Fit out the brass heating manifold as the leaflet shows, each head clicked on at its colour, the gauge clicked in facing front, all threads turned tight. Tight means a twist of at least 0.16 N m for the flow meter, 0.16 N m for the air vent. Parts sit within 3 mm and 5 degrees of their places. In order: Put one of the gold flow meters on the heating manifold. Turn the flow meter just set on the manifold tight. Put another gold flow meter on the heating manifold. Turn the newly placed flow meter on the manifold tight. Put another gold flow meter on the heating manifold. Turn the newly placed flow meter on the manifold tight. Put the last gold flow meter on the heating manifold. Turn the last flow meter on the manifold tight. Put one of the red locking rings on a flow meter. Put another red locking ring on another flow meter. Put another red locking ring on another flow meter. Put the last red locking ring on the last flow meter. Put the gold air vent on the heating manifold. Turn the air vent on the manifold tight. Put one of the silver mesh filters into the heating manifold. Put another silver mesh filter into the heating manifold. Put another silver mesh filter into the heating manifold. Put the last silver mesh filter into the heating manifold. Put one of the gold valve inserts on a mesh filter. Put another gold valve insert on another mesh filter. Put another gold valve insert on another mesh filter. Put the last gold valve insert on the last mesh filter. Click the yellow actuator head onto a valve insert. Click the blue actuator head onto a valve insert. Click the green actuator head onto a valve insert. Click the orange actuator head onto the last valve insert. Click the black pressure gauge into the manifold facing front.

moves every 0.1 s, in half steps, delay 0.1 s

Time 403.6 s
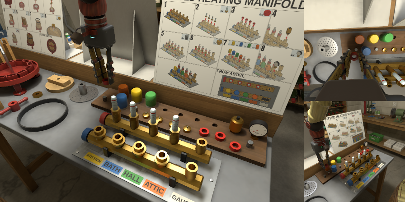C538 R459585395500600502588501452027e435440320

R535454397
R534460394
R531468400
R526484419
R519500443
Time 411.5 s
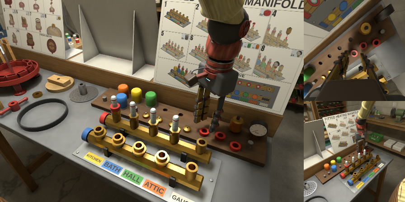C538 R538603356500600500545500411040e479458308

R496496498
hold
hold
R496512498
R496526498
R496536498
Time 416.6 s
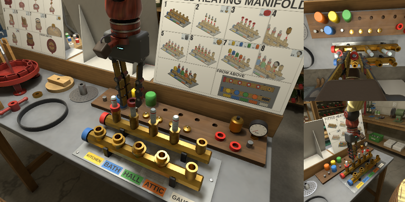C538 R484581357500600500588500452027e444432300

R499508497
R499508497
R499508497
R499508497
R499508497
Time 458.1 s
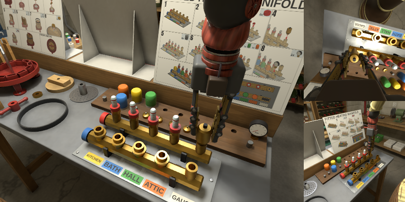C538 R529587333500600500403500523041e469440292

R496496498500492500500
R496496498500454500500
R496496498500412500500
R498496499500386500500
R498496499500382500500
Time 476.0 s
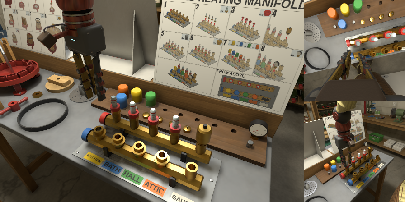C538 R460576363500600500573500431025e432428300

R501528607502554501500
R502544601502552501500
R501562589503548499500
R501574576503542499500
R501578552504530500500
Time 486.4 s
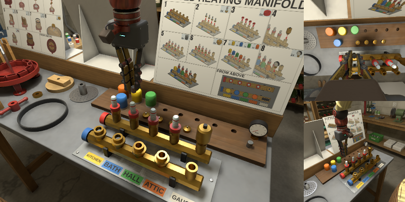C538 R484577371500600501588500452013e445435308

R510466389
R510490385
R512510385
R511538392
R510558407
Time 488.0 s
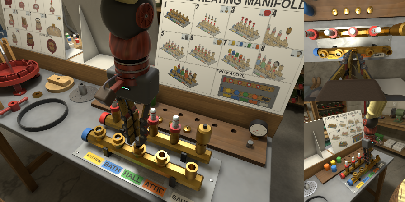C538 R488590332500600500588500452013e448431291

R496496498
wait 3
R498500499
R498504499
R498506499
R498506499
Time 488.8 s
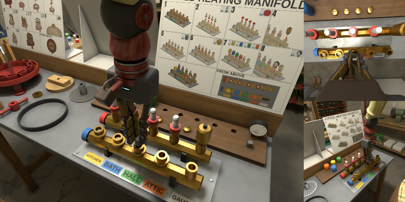C538 R488590332500600500588500452013e449432291

R498508499
R496508498
R496508498
R498508499
R496506498500500500512
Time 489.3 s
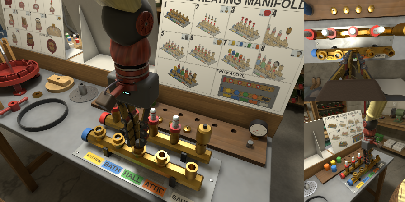C538 R488593332500600500588500452013e450434293

hold
hold
hold
hold
hold
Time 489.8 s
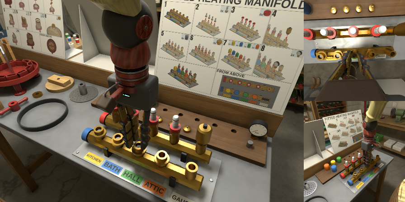C538 R488594332500600500588500452025e450434293

hold
hold
R503474499
R509452500
R532428502
R552424503
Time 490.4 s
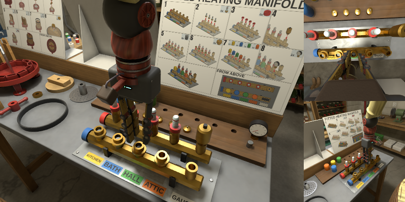C538 R491586332500600500588500452025e448430289

R578430509
R592446512
R602462514
R605474513
R606486512
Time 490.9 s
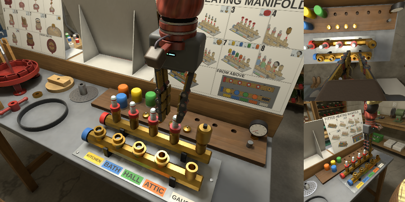C538 R514574335499600500588501452025e456430288

R606494512
R603504513
R605510513
R603520513
R601528512
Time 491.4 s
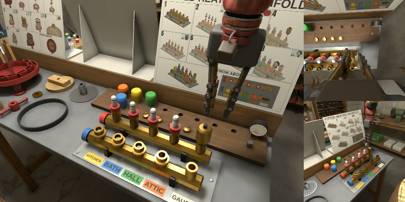C538 R542576339499600500588501452025e473441293

R595540511
R590550511
R578564509
R565574508
R541572507
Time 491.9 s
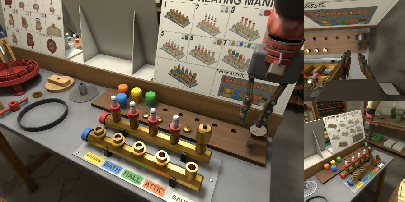C538 R564591341499600499588501452025e490460298

R522560504
R506538501
R498522499
hold
R496502498
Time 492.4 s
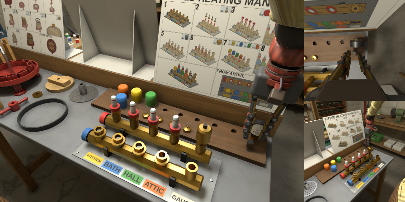C538 R567601342500600500588500452025e494467300

hold
hold
hold
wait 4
R496494498
hold
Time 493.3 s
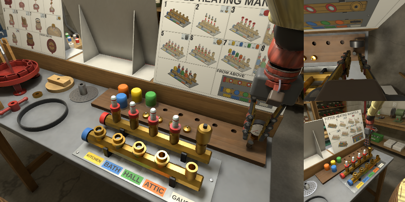C538 R567601342500600500588500452025e494467300

hold
hold
R498516499
R498534499500500500475
R496538498
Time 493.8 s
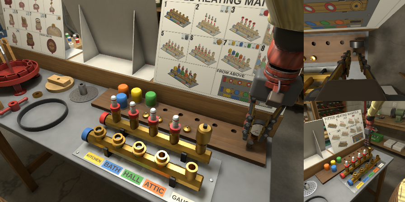C538 R567605342500600500588500452025e495470301

R498522499
R498508499
hold
hold
hold
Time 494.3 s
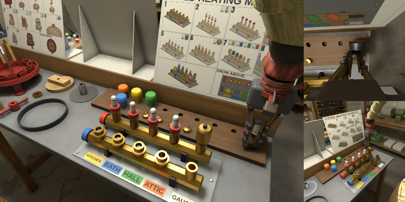C538 R567609342500600500588500452014e496472301

hold
R495472497
R489444495
R478412491
R460402487
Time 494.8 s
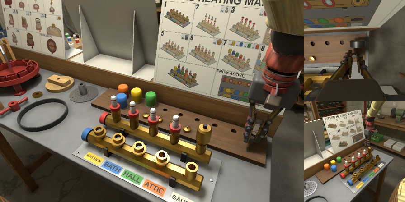C538 R565600341500600500588500452013e492464299

R444400483
R427408480
R416422477
R409432473
R401444470
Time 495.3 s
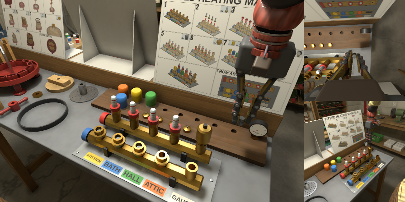C538 R548578337501600500588499452013e476443293

R397452470
R389468468
R388480470
R387498467
R391514469
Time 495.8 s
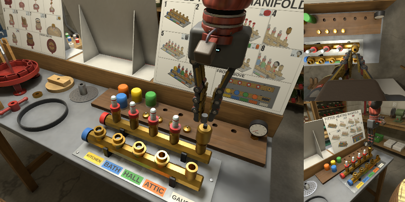C538 R521571329501600500588499452013e457429285

R399540470
R414558476
R442568483
R468564489
R487546496
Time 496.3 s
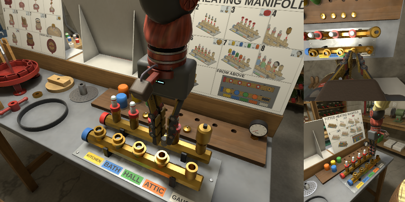C538 R503586324500600500588500452013e454431286

R495524497
R498506499
hold
hold
hold
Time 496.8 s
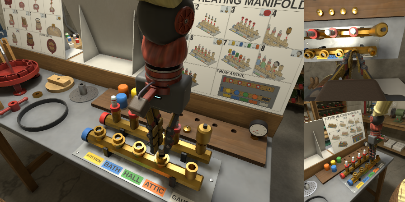C538 R502589324500600500588500452013e455433287

hold
hold
hold
R499498497
hold
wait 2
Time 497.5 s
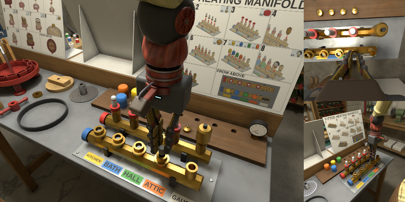C538 R503590324500600500588500452013e455433287

R496500498
R498504499
R499506497
R499506497
R497506496
R498506499
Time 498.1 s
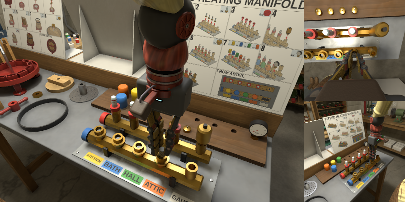C538 R503591324500600500588500452013e456434288

R498506499
R498508499
R498506499501500498512
hold
hold
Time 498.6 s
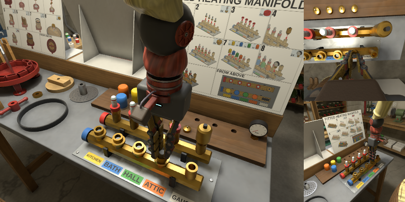C538 R503594324500600500588500452013e458435289

hold
hold
hold
hold
hold
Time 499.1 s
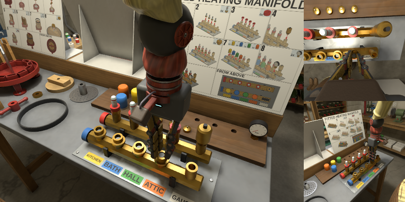C538 R503594324500600500588500452023e458435289

hold
hold
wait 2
R496474503
R493448510500500500510
R491424531
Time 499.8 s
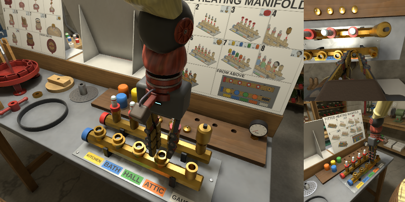C538 R503589325501600500588500452025e455433288

R485418553
R484426579
R481442593
R478464603
R477480607
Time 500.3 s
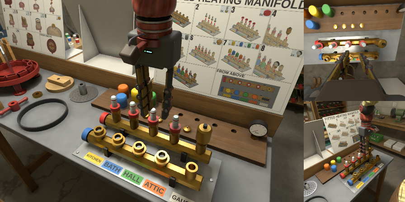C538 R499574342501600500588499452035e448428289

R477500607
R478518605
R479542597
R481562584
R484584565
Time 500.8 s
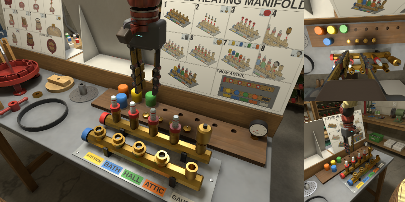C538 R493581371500600499588499452035e450438308

R490594548
R493588528
R496572513
R496548503
R497526496
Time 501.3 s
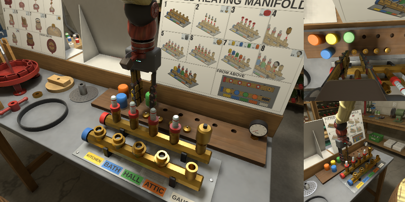C538 R492601378500600499588499452035e455451320

R499508497
R499502497
hold
hold
hold
R498512499
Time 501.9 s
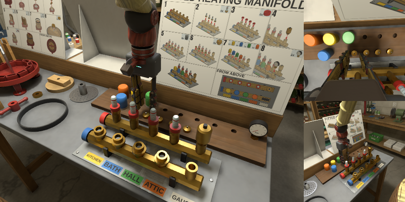C538 R492603378500600500588500452035e455452321

R496526498
R497536496
R500530500502500501475
R500520500
R499512497
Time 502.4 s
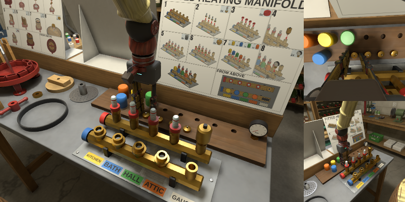C538 R492609378500600500588500452035e457456323

hold
R497500496
hold
hold
R496474498
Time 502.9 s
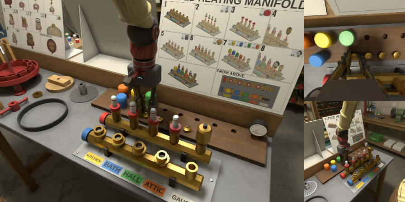C538 R492611378500600500588500452023e458457324

R495450497
R492418494
R488400488
R482390482
R473394473
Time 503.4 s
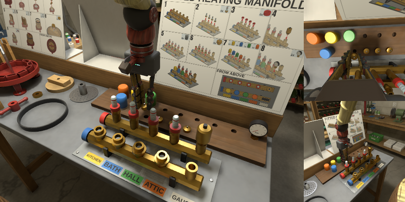C538 R491595377500600501588500452022e451444315

R460406463
R450416453
R436436440
R428458429
R423488425
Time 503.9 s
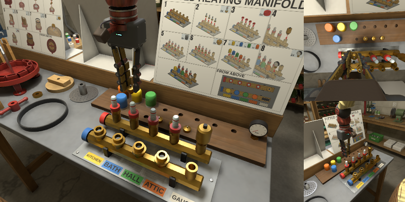C538 R480575367500600501588500452022e441431302

R424514427
R431542433
R441558442
R459562460
R477556475
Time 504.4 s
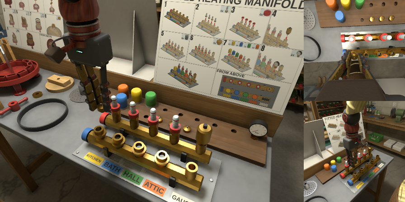C538 R461583349500600500588500452022e433428295

R488538488
R496520494
R501506498
hold
hold
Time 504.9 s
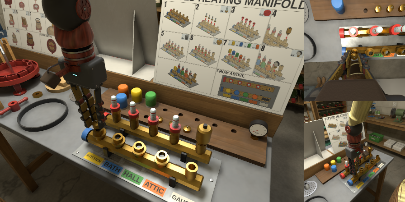C538 R459591347500600500588500452022e435431298

hold
R499498497
hold
R501502498
R500504500
R500508500
